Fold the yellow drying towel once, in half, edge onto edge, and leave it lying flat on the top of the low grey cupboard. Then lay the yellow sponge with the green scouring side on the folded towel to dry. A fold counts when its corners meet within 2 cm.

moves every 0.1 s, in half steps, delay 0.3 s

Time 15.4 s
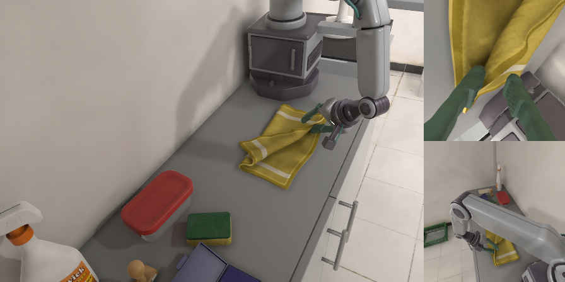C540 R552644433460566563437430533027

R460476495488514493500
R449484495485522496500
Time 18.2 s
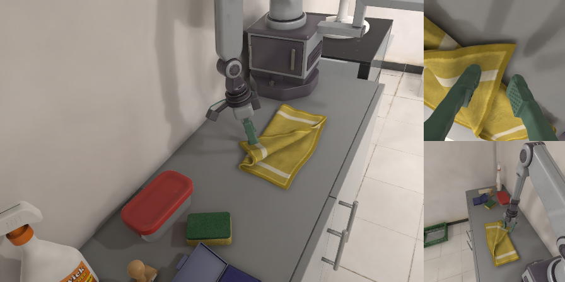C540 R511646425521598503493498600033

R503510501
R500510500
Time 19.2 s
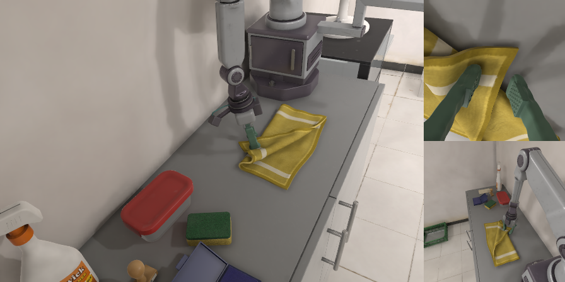C540 R512650425520598503493498600032

hold
hold
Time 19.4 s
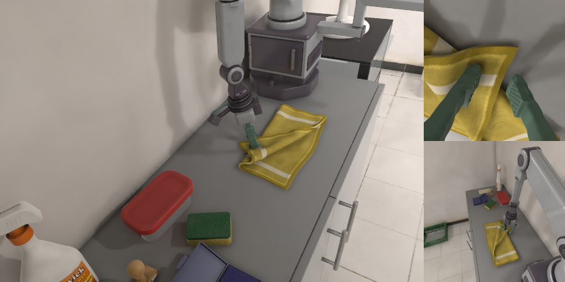C540 R512650425520598503493498600033

hold
R501502502
R500504500500500500493
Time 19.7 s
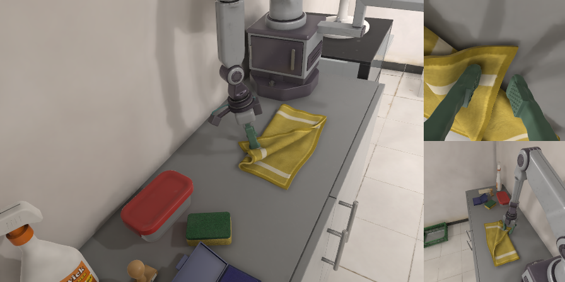C540 R512650425520598503493498600033

R501504497
R502502495502500499487
R501502493
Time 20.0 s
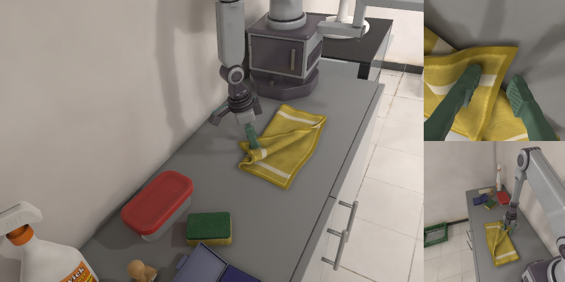C540 R512650425520598503493498600032

R500504491500500500491
R500504491
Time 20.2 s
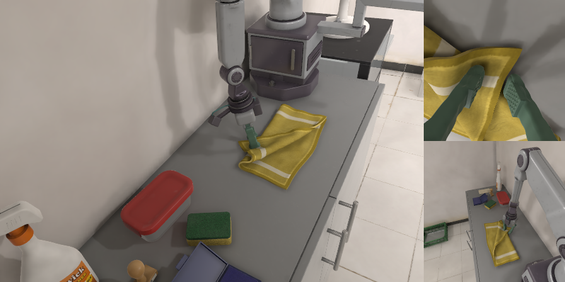C540 R512650425521598504493498600019

R500502491500500500496
R500502491
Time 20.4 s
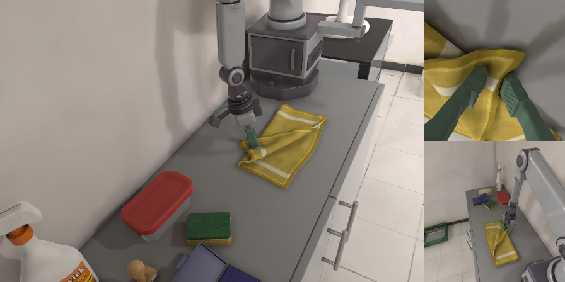C540 R512650424521598504493498600009

R500504491
hold
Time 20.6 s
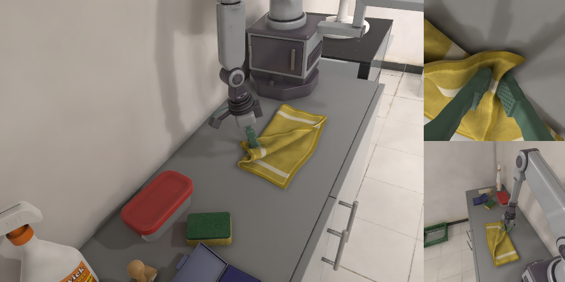C540 R512650423521598504493498600004

R501500497
R502498499500500500490
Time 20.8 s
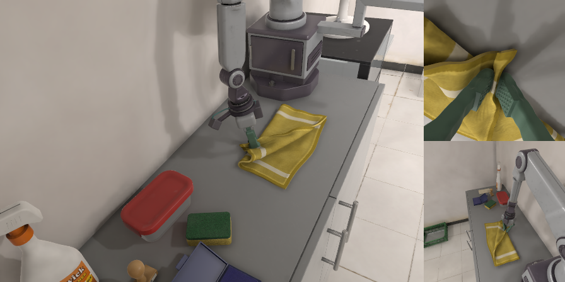C540 R512651422521598504493498600004

hold
R500500500
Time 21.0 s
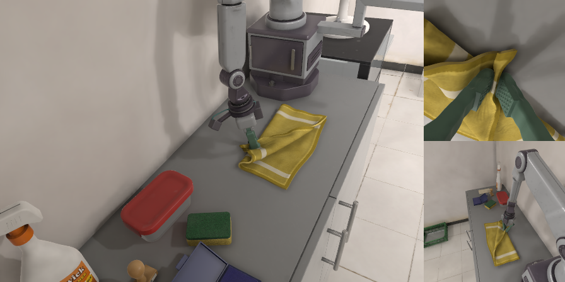C540 R512650422521598504493498600004

hold
hold
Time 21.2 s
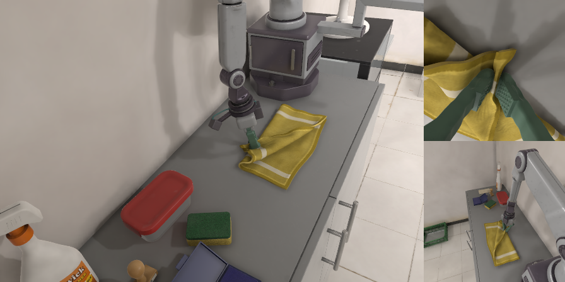C540 R512650422521598504493498600004

R502486495502494504500
R504470489503488507500
R506466484507480510500
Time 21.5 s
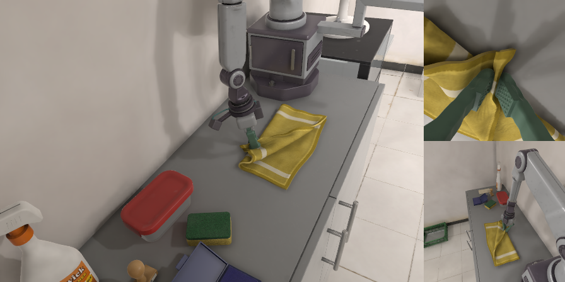C540 R512650422521598504493498600004

R509470482510472511500
R508476480511468515500
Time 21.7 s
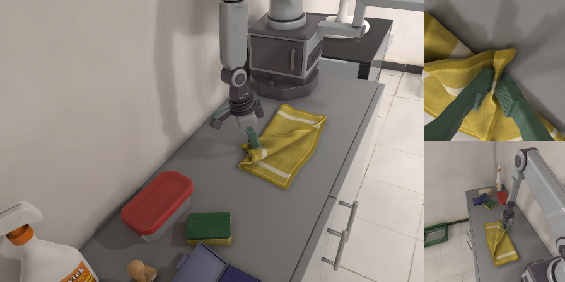C540 R513647421518598506489496599004

R508480479511468515500
R508484479511468515500
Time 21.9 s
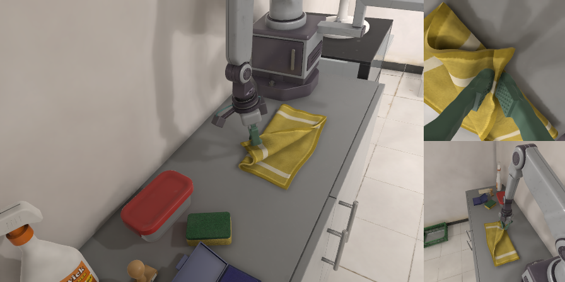C540 R513644419513599511479492597004

R508488479511466515500
R507492477511466515500
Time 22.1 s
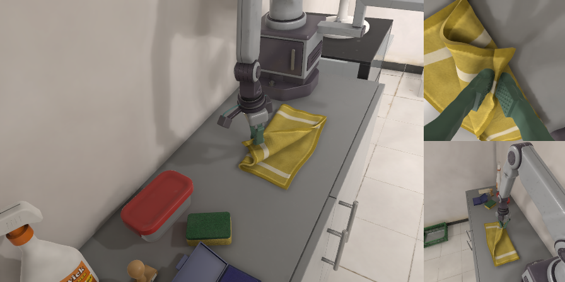C540 R514642417506599516469486594004

R509494476510468515500
R509498478510468515500
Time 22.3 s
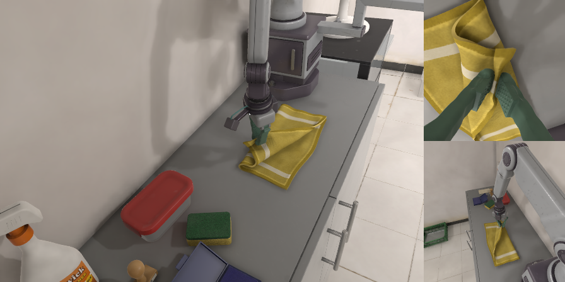C540 R515640414498598521458480589003

R509502478511468515500
R509504476511468515500
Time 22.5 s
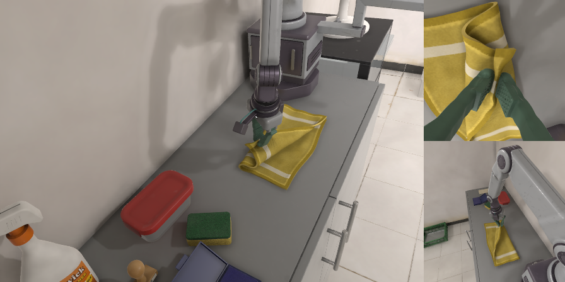C540 R516639411489597524449474582003

R509506476511468515500
R509512476511468515500
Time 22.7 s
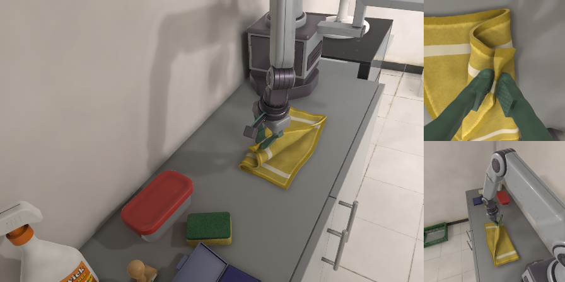C540 R517640409481595526441468574003

R509514476510468515500
R509516473510468515500
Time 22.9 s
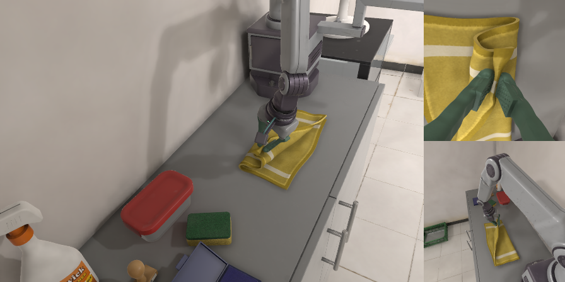C540 R517640406472592527435461565003

R512520470510470513500
R512524470507478510500
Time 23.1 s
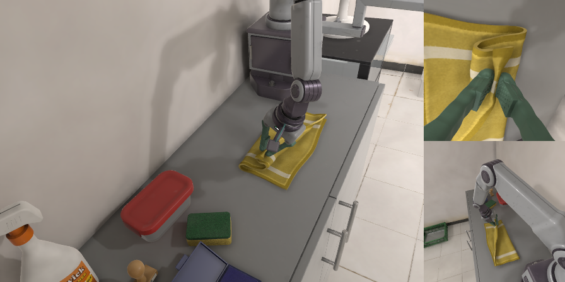C540 R518642404464589527430455555003

R509526473504488505500
R506516484
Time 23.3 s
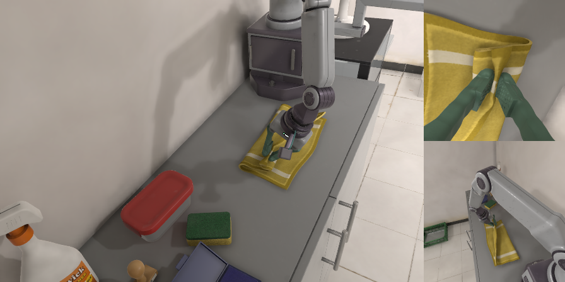C540 R520644400456586526427449545003

R502506495
hold
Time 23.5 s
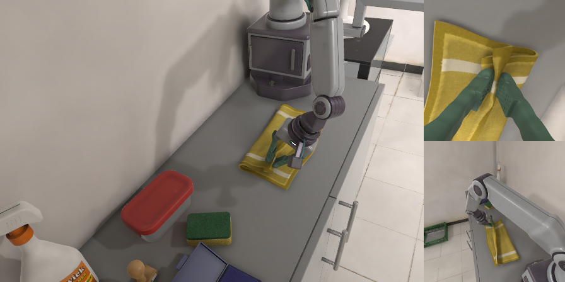C540 R521647397453585525426447541003

R500500500
R500500500500500500514
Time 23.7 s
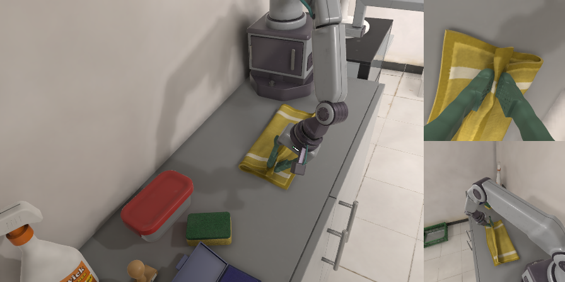C540 R521647397453585525425447540003

R501498497
R505498496500500500515
R513494494
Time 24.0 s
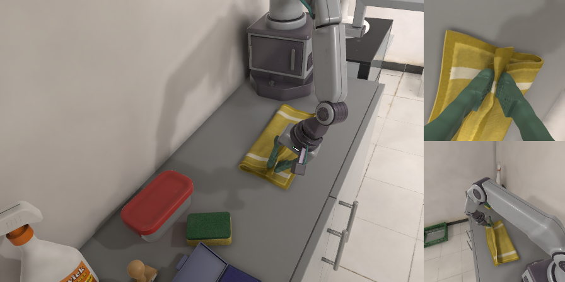C540 R521647397453585525425447541005

R520488491500500500506
R523476487
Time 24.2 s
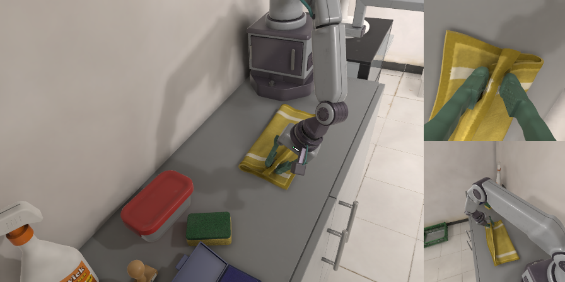C540 R521647396453585525425447541021

R518464487
R501454484496502500500
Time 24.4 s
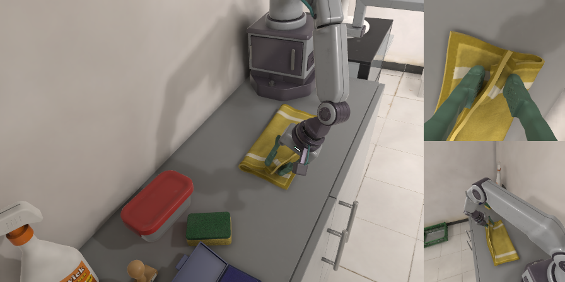C540 R523646396453585525425447541028

R483448477490506498512
R462456467483512497500
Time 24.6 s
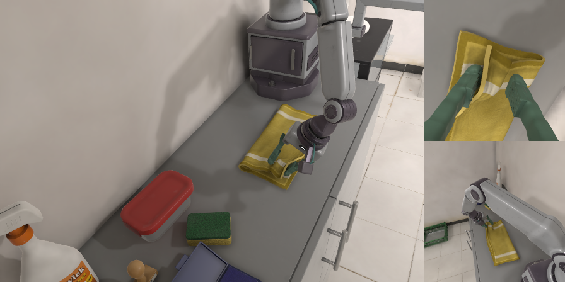C540 R525643394453585525425447540030

R452470459476516496514
R450484455471516496500
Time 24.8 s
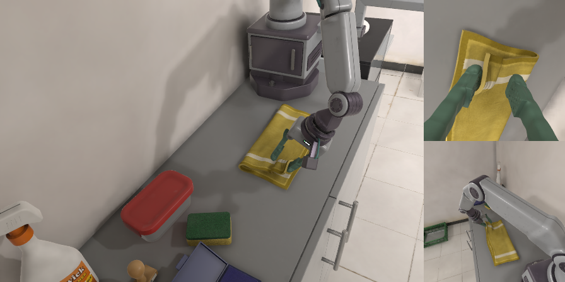C540 R525638392454586523426448543034

R453492456469516495514
R456498459471516494500
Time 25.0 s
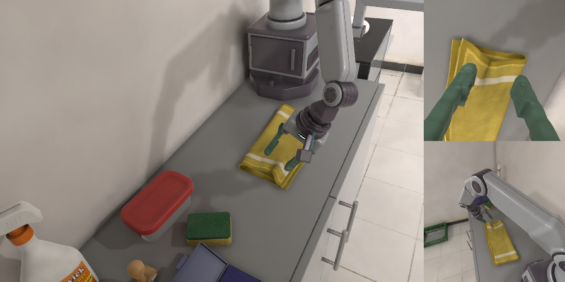C540 R520634388456588519427453550046

R457498461471518496514
R460498462471518496500
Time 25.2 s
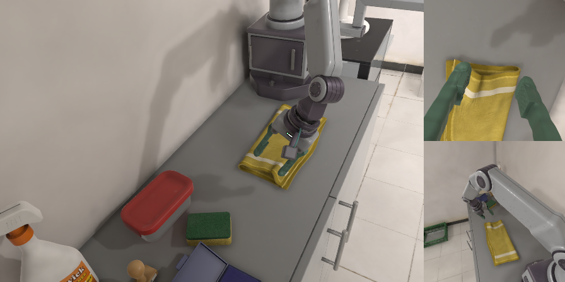C540 R515632383459590512430460559058

R460500462471516494513
R460502462471516494500
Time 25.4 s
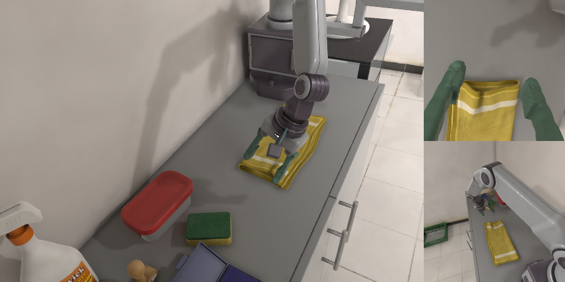C540 R510632379462592505433469568070

R457502461471518496510
R453502458470518497500
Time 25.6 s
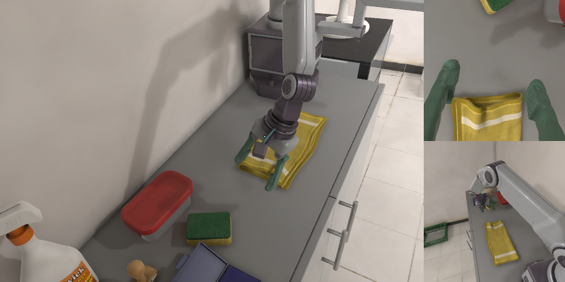C540 R506632375463593497438478575082

R453506456469516495500
R449512453471516494500
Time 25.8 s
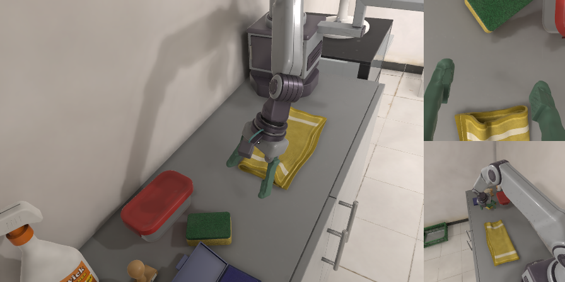C540 R501632370465593489442488581093

R446518452476514496500
R454518460483510497500
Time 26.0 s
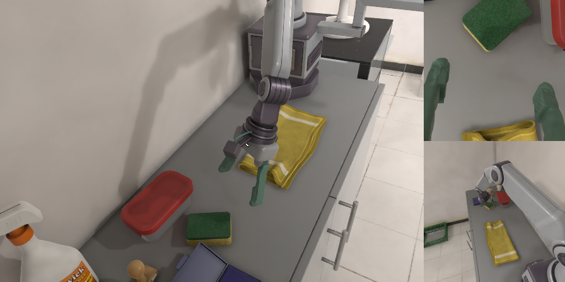C540 R496633366465592481448498585098

R467518472491504500500
R482512484
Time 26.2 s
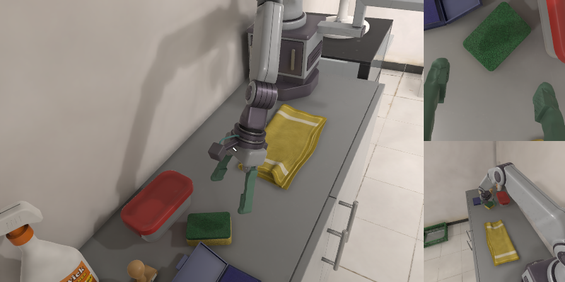C540 R490634360466590474453508588098

R494504496498500501500
hold
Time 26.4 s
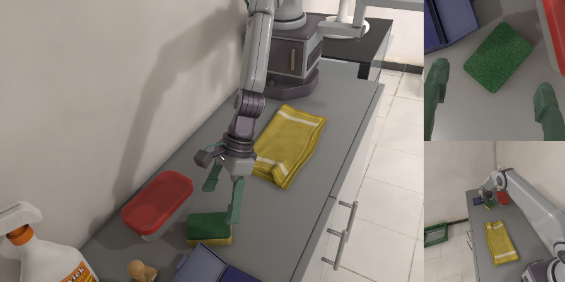C540 R486636357466589470456513589098

hold
R500516500
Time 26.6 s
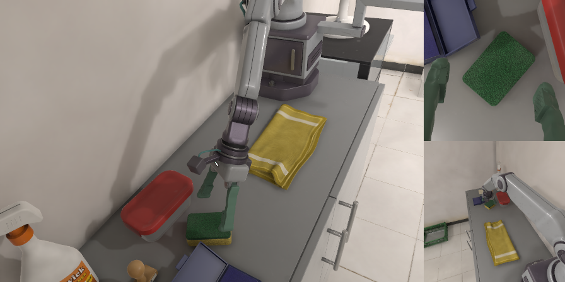C540 R484637355466589470456514589098

R497532499
R492540497
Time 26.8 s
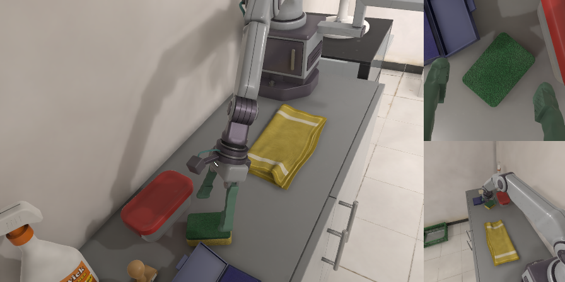C540 R484637355466589469456514589098

R490542494
R489540492
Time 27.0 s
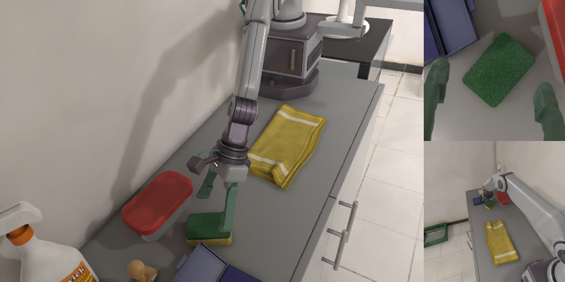C540 R484640355466589469456514589098

R489532492
R493518494
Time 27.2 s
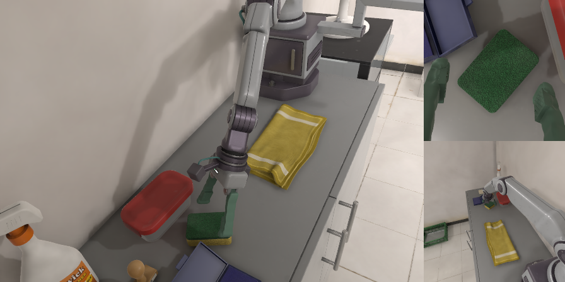C540 R483644355466589469456514589098

hold
R499500498500500500500
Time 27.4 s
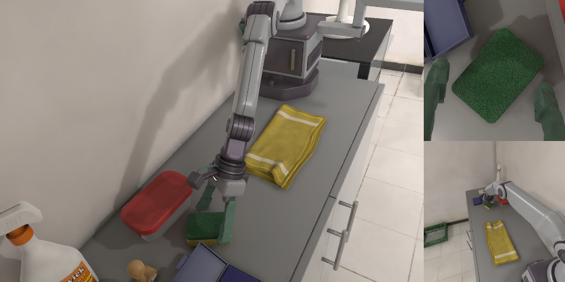C540 R482648354466589469456514589098

R500498500502500499482
R500500500
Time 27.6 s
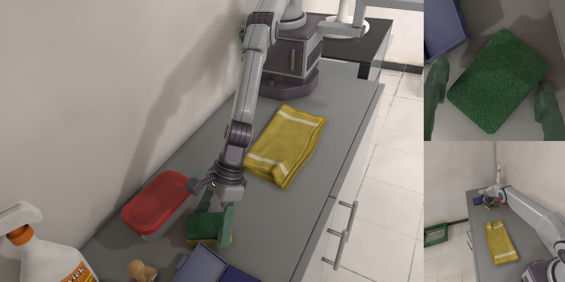C540 R481650354466589469456514589098

R500500500500500500500
hold
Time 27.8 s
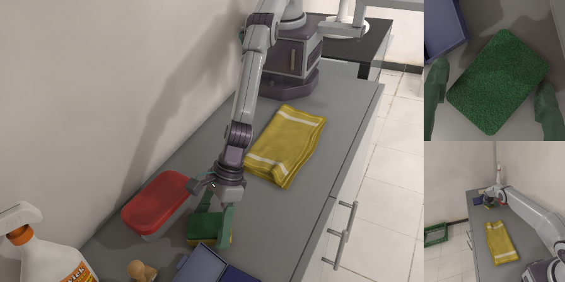C540 R481650353466589469456514589098

hold
hold
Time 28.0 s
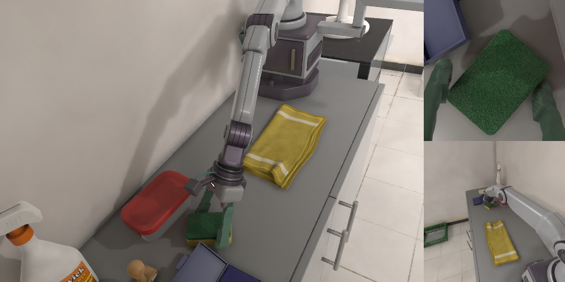C540 R481650353466589470456513589080

hold
hold
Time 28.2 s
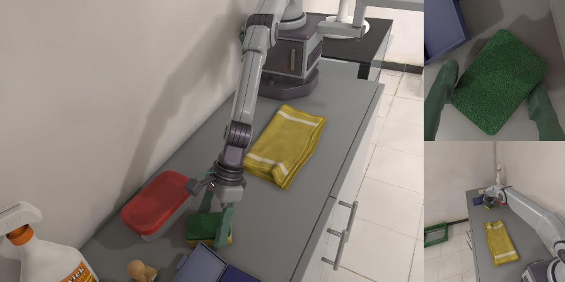C540 R481650354466589470456514589080

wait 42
R500500500500500500490
R500502500500500500490
R500502500500500500490
R500502500500500500490
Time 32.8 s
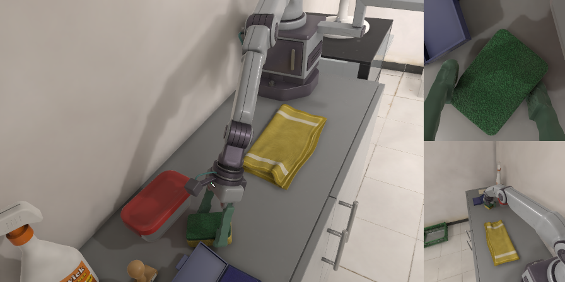C540 R481650354466589470456514589080

R500500500500500500490
R500500500500500500494
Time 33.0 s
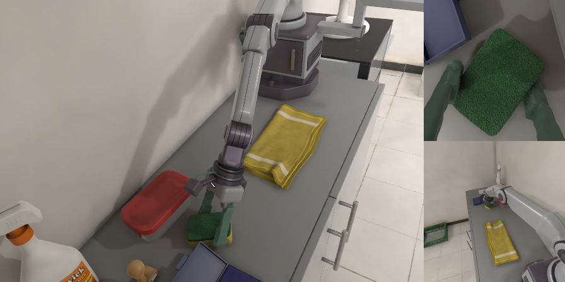C540 R481650353466589470456514589070

hold
hold
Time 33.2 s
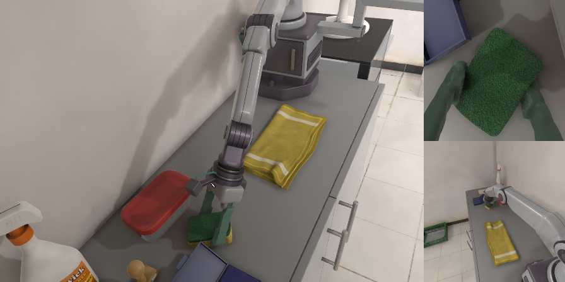C540 R481650353466589470456514589061

R500502500500500500490
R500502500500500500490
